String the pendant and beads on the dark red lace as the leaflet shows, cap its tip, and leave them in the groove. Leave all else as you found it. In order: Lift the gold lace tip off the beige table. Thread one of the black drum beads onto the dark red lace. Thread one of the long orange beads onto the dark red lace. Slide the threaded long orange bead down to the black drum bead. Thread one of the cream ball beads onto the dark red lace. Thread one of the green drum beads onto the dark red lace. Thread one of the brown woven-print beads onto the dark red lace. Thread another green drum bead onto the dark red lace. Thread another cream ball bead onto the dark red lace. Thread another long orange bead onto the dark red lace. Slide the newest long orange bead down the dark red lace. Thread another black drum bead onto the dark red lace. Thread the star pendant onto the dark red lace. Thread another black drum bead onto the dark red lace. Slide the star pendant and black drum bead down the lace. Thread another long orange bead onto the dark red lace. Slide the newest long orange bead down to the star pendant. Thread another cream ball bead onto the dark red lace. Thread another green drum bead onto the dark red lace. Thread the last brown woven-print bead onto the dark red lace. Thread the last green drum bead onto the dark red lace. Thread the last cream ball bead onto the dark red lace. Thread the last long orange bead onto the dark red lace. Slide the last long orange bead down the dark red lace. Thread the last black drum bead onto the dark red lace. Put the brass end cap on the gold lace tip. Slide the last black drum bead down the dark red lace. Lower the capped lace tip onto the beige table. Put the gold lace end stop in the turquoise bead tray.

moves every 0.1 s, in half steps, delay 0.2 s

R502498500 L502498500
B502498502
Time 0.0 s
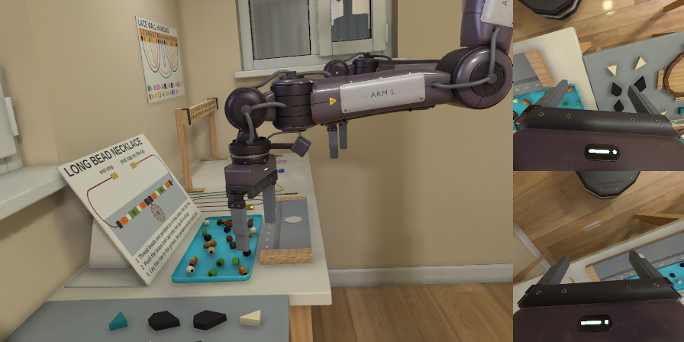C514 R553561528500600500460500408110e644512519 L495570414500600500460500408110e586510415

R502500502 B508492507
B516484513
L501498508 B524476519
B531469524
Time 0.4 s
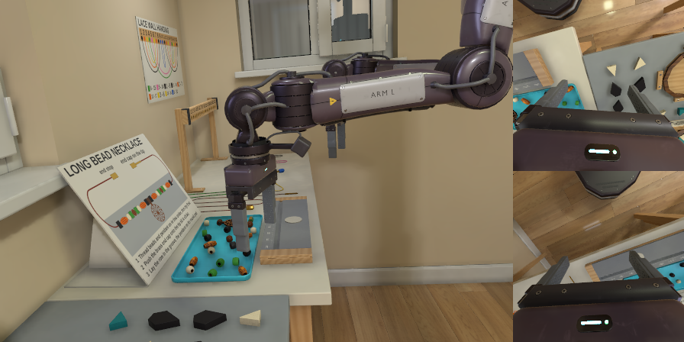C514 R552561529500600501461500408110e642512521 L495570414500600501461501408110e585510417

B537463529
B541460533
B544457535
B546456536
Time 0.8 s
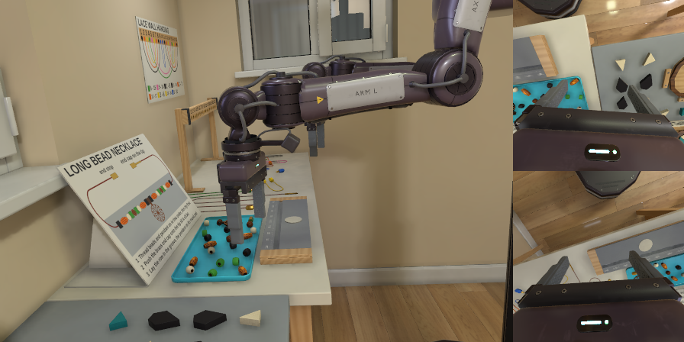C514 R538561541500600500468500405110e631512538 L491569423500600500469500405110e581510430

B546456537
B545457535
B542460533
B537464530
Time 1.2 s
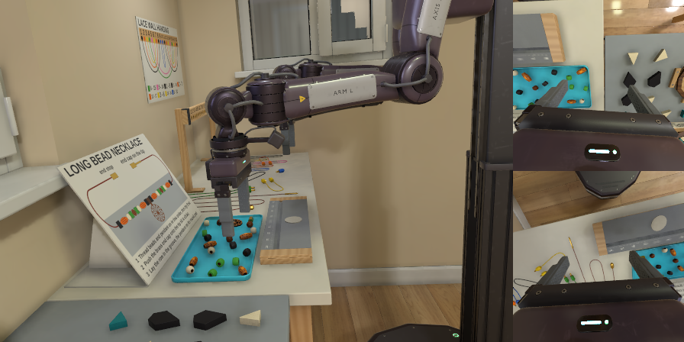C514 R518561555500600500480500402110e611512562 L484570432500600500480500402110e574510449

B531469525
R506496495 B524475520
B517483514
B509491508
